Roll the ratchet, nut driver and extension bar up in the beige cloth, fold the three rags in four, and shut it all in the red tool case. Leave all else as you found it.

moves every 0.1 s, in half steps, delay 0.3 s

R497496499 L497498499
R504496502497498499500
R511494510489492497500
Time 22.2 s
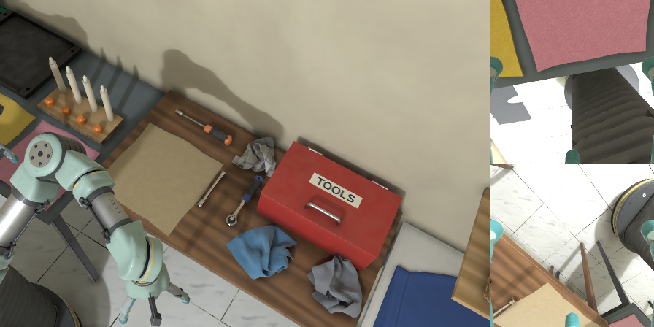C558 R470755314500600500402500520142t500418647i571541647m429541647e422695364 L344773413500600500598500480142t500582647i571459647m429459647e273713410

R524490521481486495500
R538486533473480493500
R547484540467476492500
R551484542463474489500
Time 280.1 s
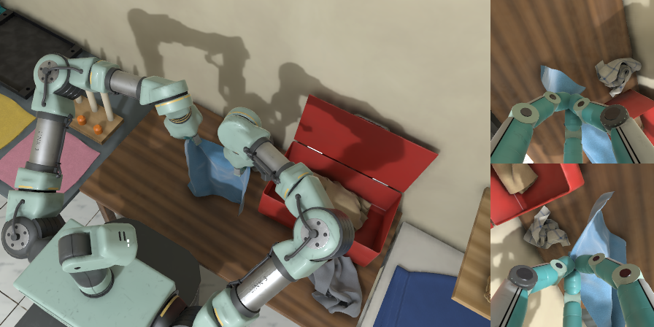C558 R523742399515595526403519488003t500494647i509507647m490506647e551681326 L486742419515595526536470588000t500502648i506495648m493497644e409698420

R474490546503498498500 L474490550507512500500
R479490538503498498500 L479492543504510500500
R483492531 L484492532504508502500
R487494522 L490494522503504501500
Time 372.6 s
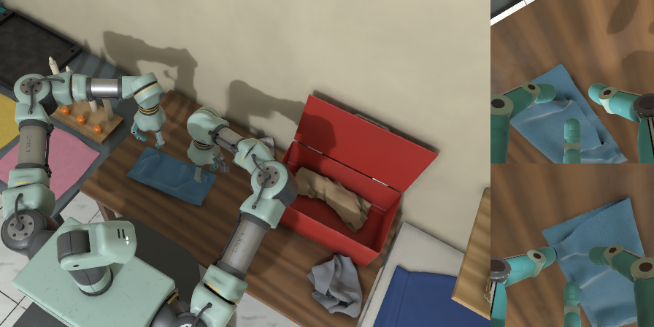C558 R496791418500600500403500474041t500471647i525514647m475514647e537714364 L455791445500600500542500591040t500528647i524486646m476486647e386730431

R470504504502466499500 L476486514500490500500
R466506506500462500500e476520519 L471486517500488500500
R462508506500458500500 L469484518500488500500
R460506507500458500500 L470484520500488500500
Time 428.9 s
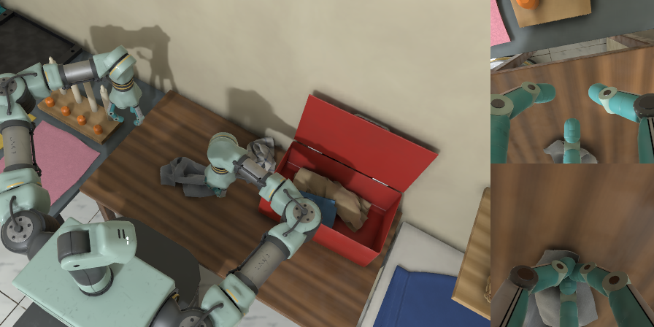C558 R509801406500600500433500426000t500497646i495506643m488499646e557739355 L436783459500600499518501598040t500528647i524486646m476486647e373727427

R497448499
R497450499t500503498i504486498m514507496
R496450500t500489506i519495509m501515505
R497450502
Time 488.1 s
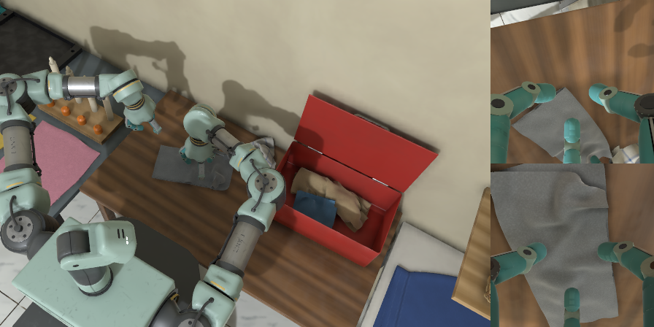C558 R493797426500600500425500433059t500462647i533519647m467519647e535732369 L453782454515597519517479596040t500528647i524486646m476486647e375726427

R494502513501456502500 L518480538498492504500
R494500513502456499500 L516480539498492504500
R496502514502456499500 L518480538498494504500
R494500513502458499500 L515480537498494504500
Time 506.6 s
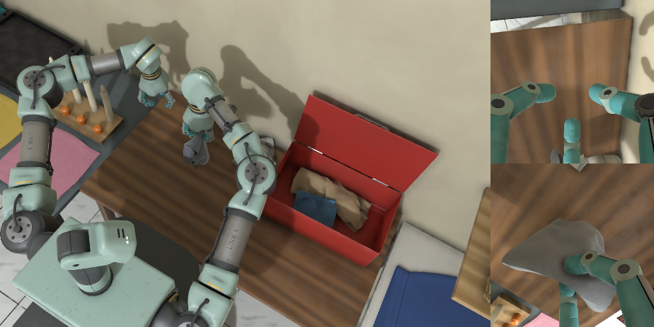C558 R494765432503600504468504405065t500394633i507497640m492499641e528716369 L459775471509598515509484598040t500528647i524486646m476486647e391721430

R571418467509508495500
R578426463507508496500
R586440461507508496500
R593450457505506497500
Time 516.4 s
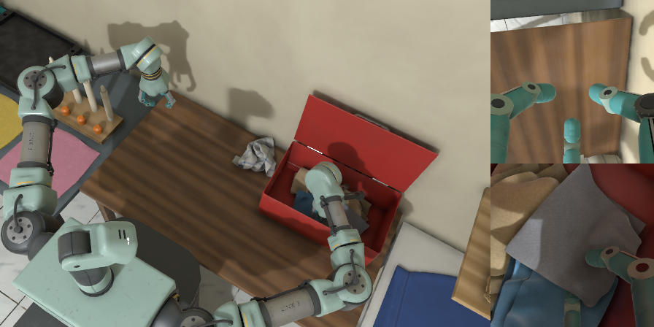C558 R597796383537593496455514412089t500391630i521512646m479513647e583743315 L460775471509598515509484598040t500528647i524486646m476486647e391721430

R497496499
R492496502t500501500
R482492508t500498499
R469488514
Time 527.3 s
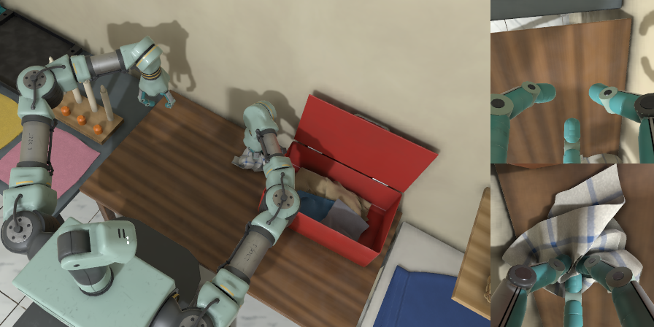C558 R540800443509598515410515459003t500491648i506506648m491507649e545742364 L460775471510598515508484598043t500529647i525485646m475485647e390722430

R487428489e495456499 L498492453499498463500
R481422488 L497492448498498462500
R477420485502500499500 L499492447496498463500
R473420486 L499492447495498464500
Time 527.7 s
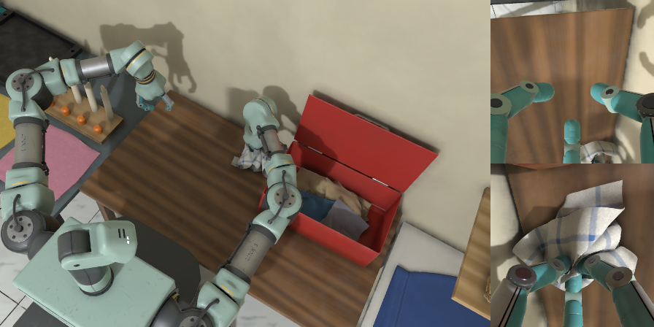C558 R539792443509598515410515459003t500491648i506506648m491507649e546737364 L459774466524596516505482598044t500530647i526485646m474485647e379727429

R470420485502500499500 L501494446492498463500
R469420486502500499500 L501494446490498464500
R466420485503500498500 L499496447491498466500
R465422484 L500496449493500469500
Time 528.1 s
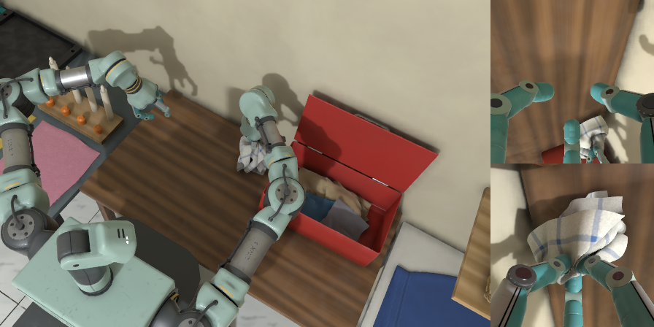C558 R535779441510598516410516460003t500491648i506506648m491507649e545728363 L460773457544588515499484599044t500530647i526485646m474485647e366734425

R462424483503500501500 L502496452494500471500
R458426481504500502500 L504496456495500475500
R456428480 L506498459494498478500
R455430478504498502500 L506500464496500481500
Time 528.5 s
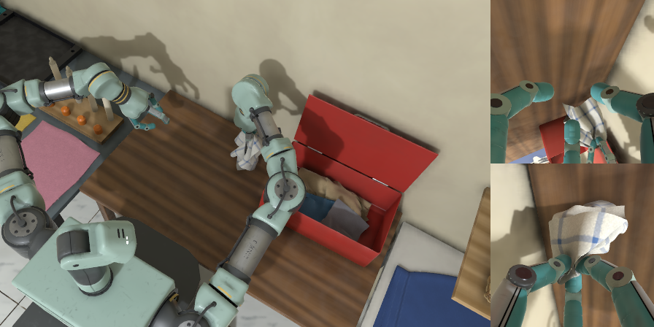C558 R529765439511598518410517460003t500491648i506506648m491507649e543719362 L460773448561578511496489599044t500530647i526485646m474485647e357740421

R453430479 L508500463496500481500
R453430479504500502500 L506498464496500481500
R453430479504500502500 L507498461496500481500
R453430479 L506500464496500481500
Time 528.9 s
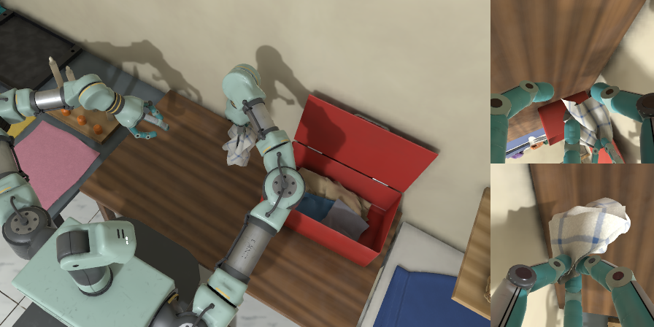C558 R521753436510598520410517460003t500491648i506506648m491507649e541711360 L461773442571570510494492600044t500530647i526485646m474485647e352744418

R453430479502500503500 L508498463496500481500
R453430479502500503500 L508500463496498481500
R454432481504500502500 L505498462496498481500
R458436481 L506498466497500483500
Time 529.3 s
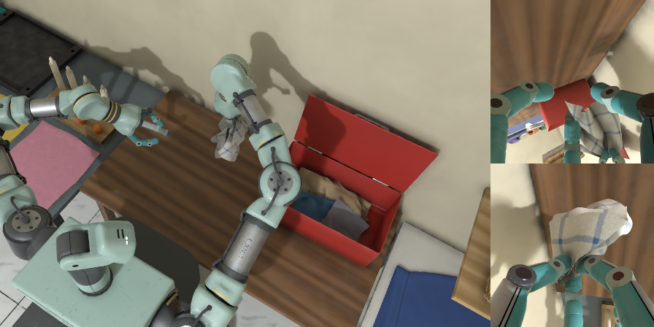C558 R513742433508597522410517460003t500491648i506506648m491507649e537703359 L463773436578562508493495600044t500530647i526485646m474485647e348747416

R464444482503500501500 L505498469496500486500
R472456484 L505498476498500489500
R482470490501500502500 L503498482498500492500
R491484493
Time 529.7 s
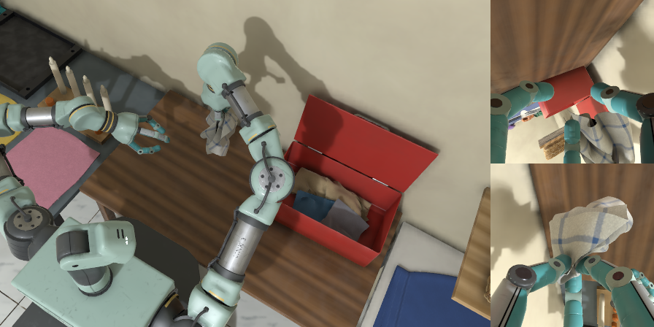C558 R505730430507597523410516460003t500491648i506506648m491507649e532695357 L464773430584554508492498600044t500530647i526485646m474485647e345749413

hold
hold
hold
hold
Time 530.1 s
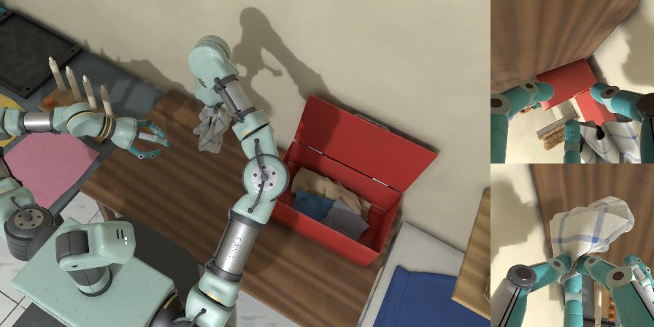C558 R501726429507597524410516461003t500491648i506506648m491507649e529693357 L464773428586550507492500600044t500530647i526485646m474485647e344749412

hold
hold
hold
hold
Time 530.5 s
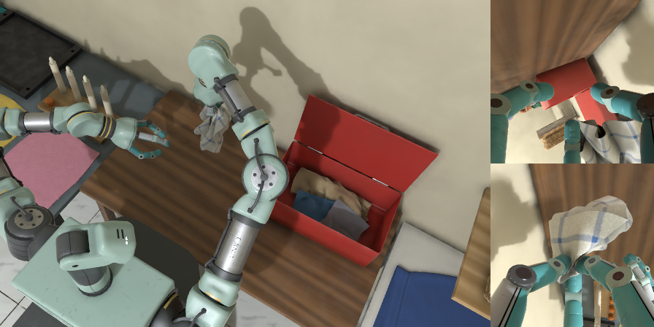C558 R501726429507597524410516460003t500491648i506506648m491507649e529693357 L464773428586550507492500600044t500530647i526485646m474485647e344749412

hold
hold
hold
hold
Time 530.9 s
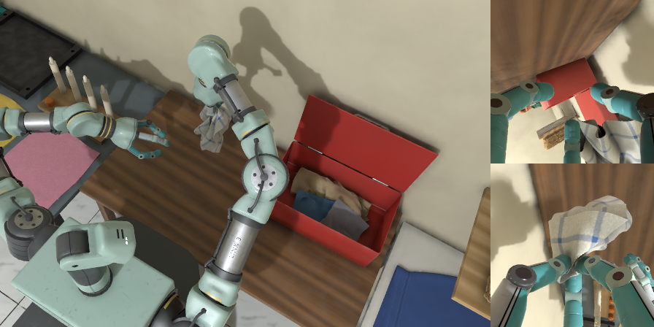C558 R501726429507597524410516460003t500491648i506506648m491507649e529693357 L464773428586550507492500600044t500530647i526485646m474485647e344749412

hold
hold
hold
hold
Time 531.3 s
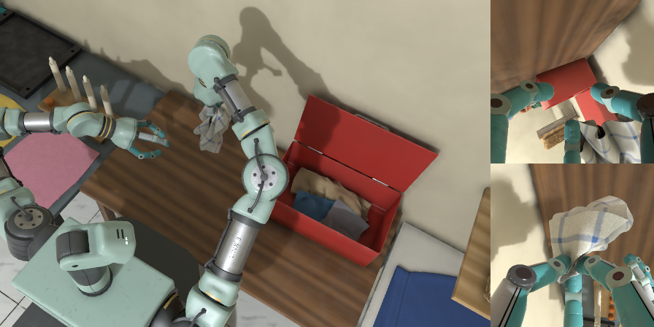C558 R501726429507597524410516460003t500491648i506506648m491507649e529693357 L464773428586550507492500600044t500530647i526485646m474485647e344749412

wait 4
Lt500499500m501500500
R500496496503498501500 L502496496501500497500t500498499i497502499m503502499
R499494498503494501500 L502496496501500495500t500493498i492505497m508505497
R497490499500490500500 L504494495502502487500t500498499i498501499m502502499
R496488500500484500500 L504492495500502481500t500495499i494503498m506503498
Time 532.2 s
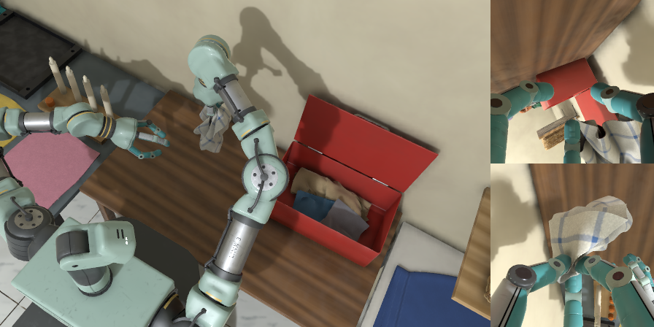C558 R501726429507597524410516460003t500491648i506506648m491507649e530693357 L464773428586550507492500600043t500530647i526485646m474485647e344749412

R494486501500480500500 L504490495502504476500t500503502i503498502m497498502
R492486502500478500500 L505488497502504471500
R494484501500476500500 L509486495502504468500t500503501
R492484502500476500500 L509486495501504467500
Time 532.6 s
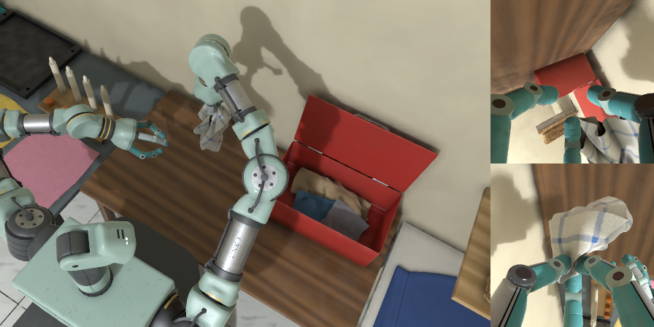C558 R501725430505597525412516454003t500491648i506506648m491507649e529693357 L465772427590543506493500600031t500525645i520488644m480488645e343751411

R493484504500476500500 L508486493501504467500
R492484502500476500500 L509488495502504468500
R492484502500474500500 L511486496502504468500
R492484502503474501500 L513486495502504468500
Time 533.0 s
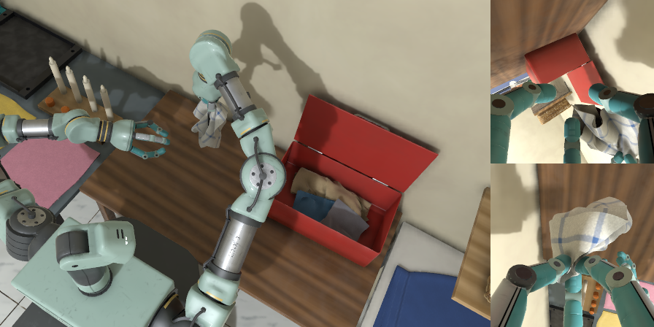C558 R499722431501597525420516442003t500491648i506506648m491507649e527694359 L466769427597526504496501600039t500528647i524486647m476486647e341754409

R493484504502476499500i477484482 L518482494501504467500
R490486503500476500500 L521480492501504467500
R490486503500476500500 L526478494499504468500
R490486503500476500500 L529478494499504468500
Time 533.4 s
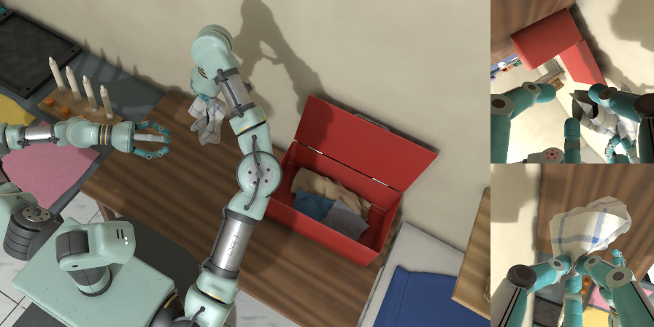C558 R498720432497597525429516431003t500491648i506506648m491507649e525695360 L468767427600507501499500600039t500528646i524486647m476486647e342766406

R490486503500476500500 L532476495499504468500
R490488503500476500500 L534476494499502468500
R488488503500476500500 L533476492499502468500
R490488503502478499500 L531476493499502468500
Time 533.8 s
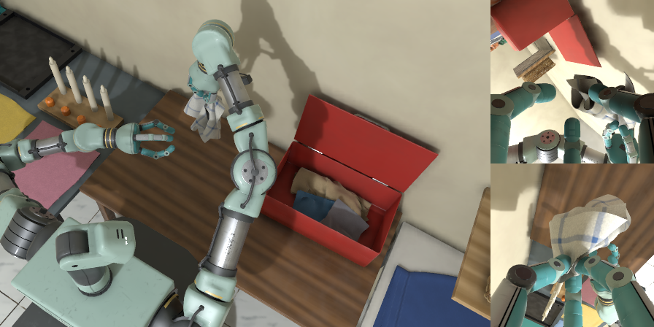C558 R496718433494597524440516422003t500491648i506506648m491507649e521695362 L472763426599488499501500600039t500528646i524486647m476486647e350785403

R489488502502480499500 L528478493501504469500
R494488501502482499500 L525480495501502474500
R495490499500486500500 L520484495500502481500
R500500496500502500500 L501500497500500500500
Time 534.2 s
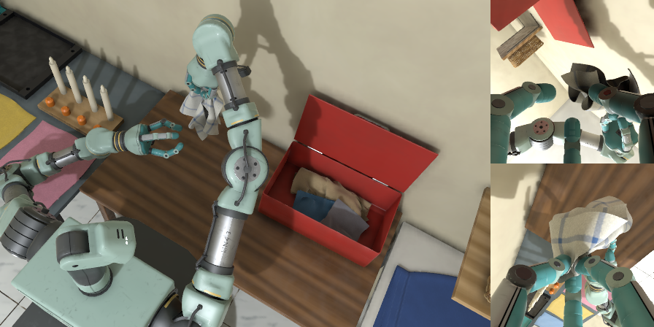C558 R494716435491597523452516414003t500491648i506506648m491507649e517695363 L477759426595469497503500600039t500528646i524486647m476486647e362801399

hold
hold
L501498497
hold
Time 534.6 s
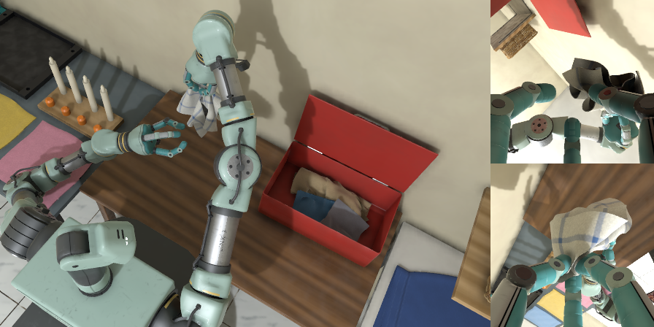C558 R493715435490597523456516412003t500491648i506506648m491507649e516695363 L478758426594465497503499600039t500528646i524486647m476486647e364802399

L501494497500500500500
L501488497
L501482497
L499478498
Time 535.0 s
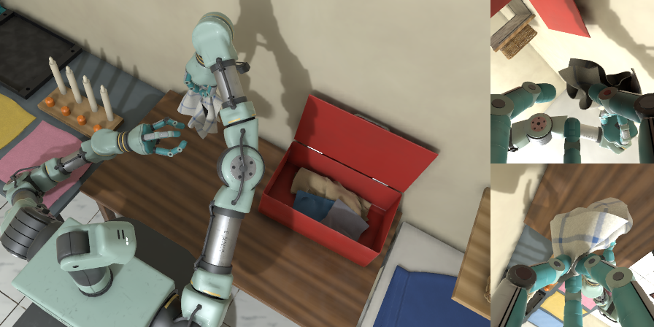C558 R493716435490597523454516412003t500491648i506506648m491507649e516695363 L478758426594465497503499600039t500528646i524486647m476486647e364802399

L501484497
hold
hold
hold
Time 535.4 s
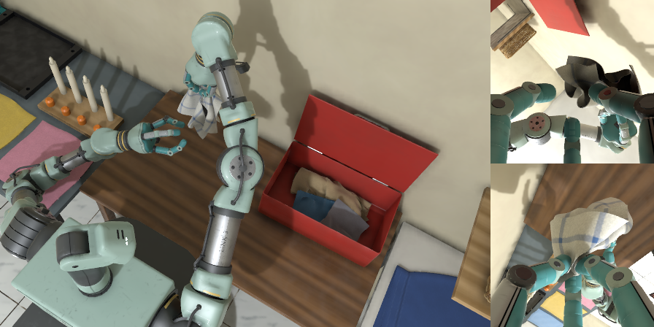C558 R493716435490597523454516412003t500491648i506506648m491507649e516695363 L478755426594465497503499600039t500528646i524486647m476486647e363800400

hold
hold
Le497492506
Le489478513
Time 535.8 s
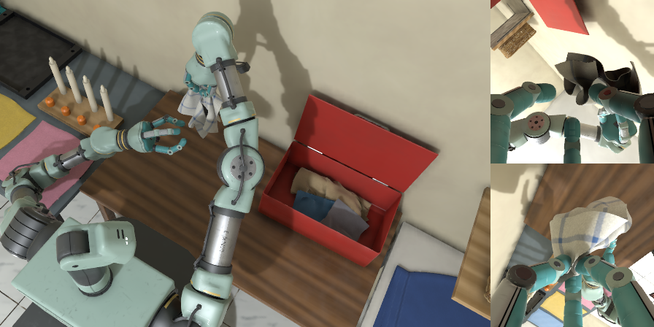C558 R493716435490597523454516412003t500491648i506506648m491507649e516695363 L478755426594465497503499600039t500528646i524486647m476486647e363800400

Le483468519
Le483466519
Le485466518
Le487468517
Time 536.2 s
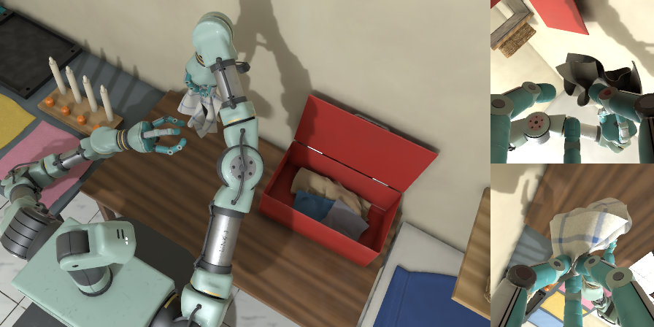C558 R493716435490597523454516412003t500491648i506506648m491507649e516695363 L478755426594465497503499600039t500528646i524486647m476486647e361797402

Le490468518
Le490470518
Le491470517
Le493470516
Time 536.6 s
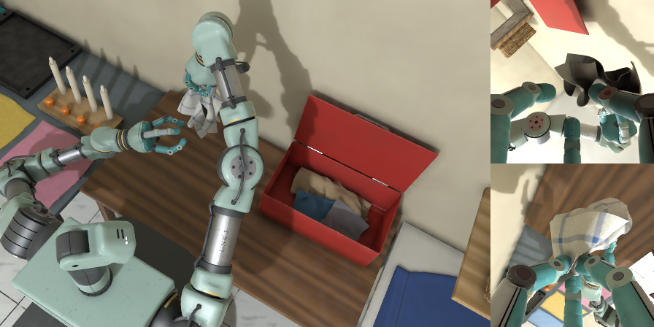C558 R493716435490597523454516412003t500491648i506506648m491507649e516695363 L478755426594465497503499600039t500528646i524486647m476486647e359791405

Le493468516
Le493468516
Le493466516
Le494464517
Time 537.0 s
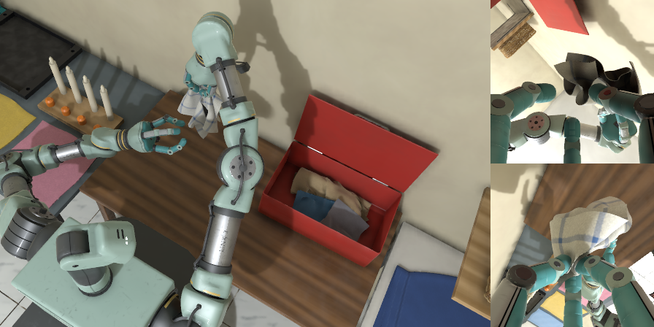C558 R493716435490597523454516412003t500491648i506506648m491507649e516695363 L478755426594465497503499600039t500528646i524486647m476486647e357786407

Le495462519
Le495460519
Le496456521
Le497458518
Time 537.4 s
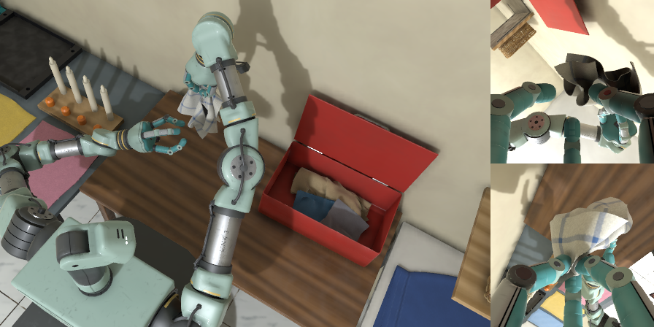C558 R493716435490597523454516412003t500491648i506506648m491507649e516695363 L478755426594465497503499600039t500528646i524486647m476486647e355780410

hold
hold
hold
hold
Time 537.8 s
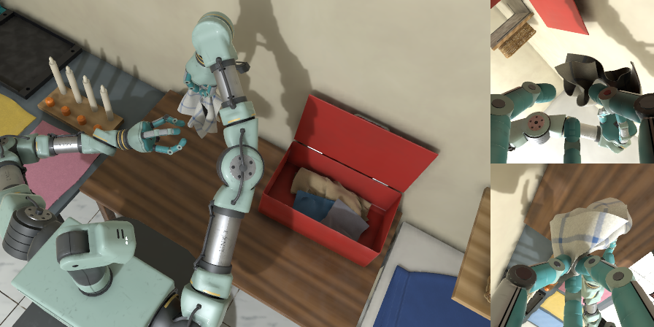C558 R493716435490597523454516412003t500491648i506506648m491507649e516695363 L478755426594465497503499600039t500528646i524486647m476486647e354774413

L505496497
L508496498
L515496498
L521496499
L528494500
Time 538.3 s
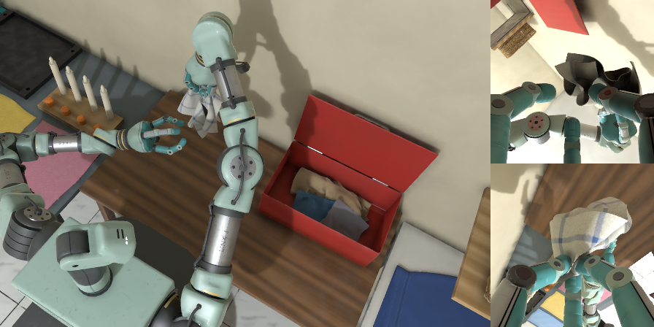C558 R493716435490597523454516412003t500491648i506506648m491507649e516695363 L478755426594465497503499600039t500528646i524486647m476486647e355774413

L532494499
L532494499
L528496500
L521496499
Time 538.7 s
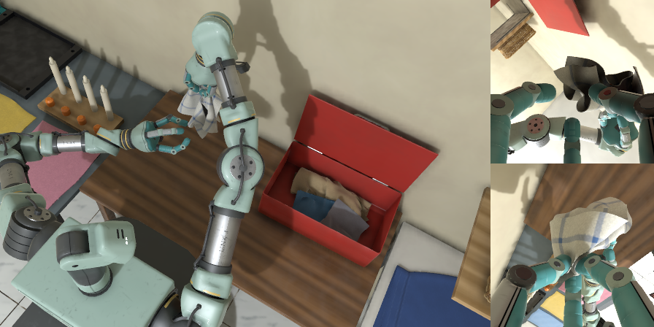C558 R493716435490597523454516412003t500491648i506506648m491507649e516695363 L482754426594465497503499600039t500528646i524486647m476486647e359776415

L513496499
L508496498
hold
hold
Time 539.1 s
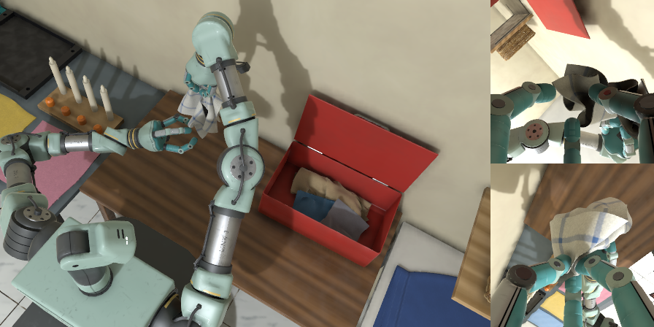C558 R493716435490597523454516412003t500491648i506506648m491507649e516695363 L486754427594465497503499600039t500528646i524486647m476486647e362777416

hold
L504496495
L507496496
L514494496
L520492498
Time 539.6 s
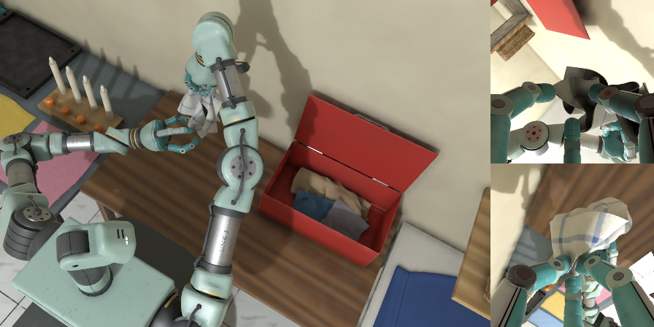C558 R493716435490597523454516412003t500491648i506506648m491507649e516695363 L487754427594465497503499600039t500528646i524486647m476486647e363778416

L524490497
L522490498
L520492498
L512492497
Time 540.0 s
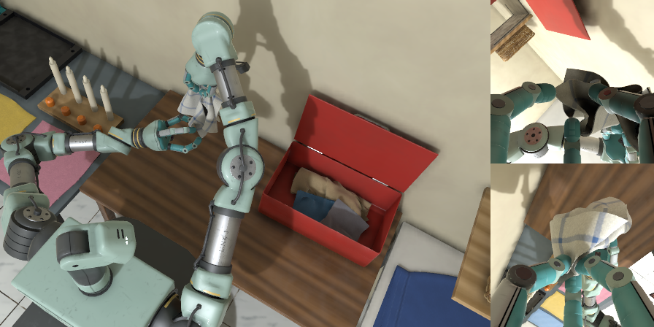C558 R493716435490597523454516412003t500491648i506506648m491507649e516695363 L490753427594465497503499600039t500528646i524486647m476486647e366779417

hold
L502496496
hold
hold
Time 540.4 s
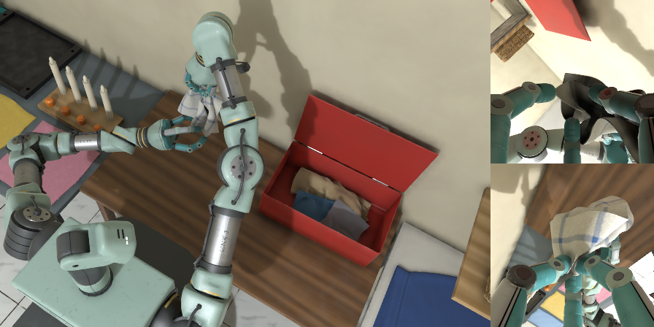C558 R493716435490597523454516412003t500491648i506506648m491507649e516695363 L492752427594465497503499600039t500528646i524486647m476486647e368779418

hold
Lt500504500i504498500m496498500
L501496495
L500496493
L501496490
L500498488
